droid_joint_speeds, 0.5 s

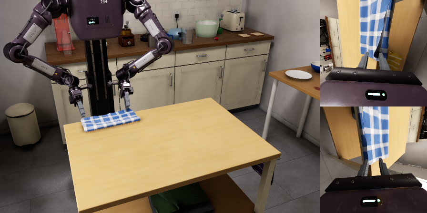R joints 30 47 -127 106 73 -40 -36, 309 -170 854, 77 11 -63, 63 1 78, 30. L joints 37 28 -135 100 82 -56 -37, 315 80 855, 76 -11 -64, -64 -1 -77, 30. Torso joints 880. Base. Camera 1693 -272 1597, -82 33 -47, 37 93 0

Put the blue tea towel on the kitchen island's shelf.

[-0.45, -0.04, 0.21, -0.10, 0.32, 0.36, -0.29, 0.63, -0.84, 0.17, 0.75, -0.05, 0.04, 0.75, -0.56, 0.63, -0.001, 0.000, 0.000, 0.000]
